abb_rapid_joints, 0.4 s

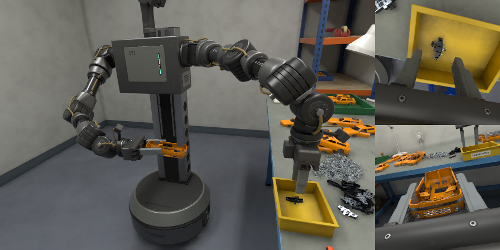R joints 52 1 -71 65 -28 33 -140, 494 219 84, -17 98 4, 99 17 0, 55. L joints 93 39 -136 20 -73 42 -11, 570 648 62, 0 0 -100, 100 3 0, 46. Torso joints 630. Camera 1103 530 424, -88 -30 -36, -30 95 -5
T_ROB_R: MoveAbsJ [51.5,1.3,-71.0,65.2,-27.9,32.7,-140.4], vmax, fine, tool0;
T_ROB_R: g_MoveTo 54.8;
T_ROB_L: MoveAbsJ [92.6,39.0,-136.1,20.4,-73.1,41.8,-11.1], vmax, fine, tool0;
T_ROB_L: g_MoveTo 45.8;
Set_torso [630.0];

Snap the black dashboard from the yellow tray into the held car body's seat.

T_ROB_R: g_MoveTo 45.1;
T_ROB_L: MoveAbsJ [92.0,38.8,-137.6,20.5,-71.8,43.5,-9.6], vmax, fine, tool0;
T_ROB_L: g_MoveTo 45.2;
